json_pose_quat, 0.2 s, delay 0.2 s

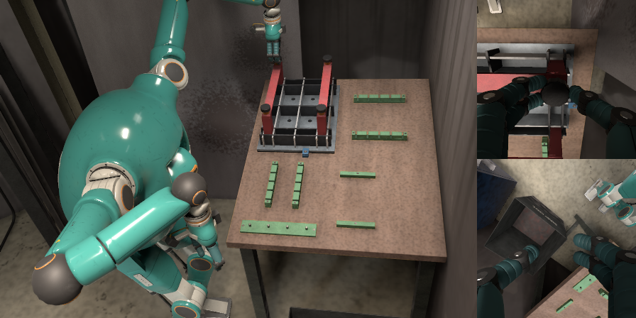R 310 -322 259, 0 0 -100, -68 73 0, 39, tips 0 -29 146, 12 27 147, -12 27 147. L 327 610 172, 0 -1 -100, 4 100 -1, 25, tips 0 22 145, 12 -19 146, -12 -21 146. Base. Camera 652 -992 1267, -23 68 -69, 97 18 -14
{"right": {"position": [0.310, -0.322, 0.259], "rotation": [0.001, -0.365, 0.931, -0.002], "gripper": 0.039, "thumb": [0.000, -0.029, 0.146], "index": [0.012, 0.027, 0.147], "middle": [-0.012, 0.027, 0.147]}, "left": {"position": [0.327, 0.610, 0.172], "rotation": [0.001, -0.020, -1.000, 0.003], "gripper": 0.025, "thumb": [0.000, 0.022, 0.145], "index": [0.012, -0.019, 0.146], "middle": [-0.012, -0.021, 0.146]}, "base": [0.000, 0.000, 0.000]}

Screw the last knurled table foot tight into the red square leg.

{"right": {"index": [0.012, 0.028, 0.147], "middle": [-0.012, 0.028, 0.147]}, "left": {"position": [0.329, 0.609, 0.172], "rotation": [0.000, -0.453, -0.891, 0.002], "gripper": 0.010, "thumb": [0.000, 0.007, 0.140], "index": [0.012, -0.009, 0.143], "middle": [-0.012, -0.009, 0.142]}}
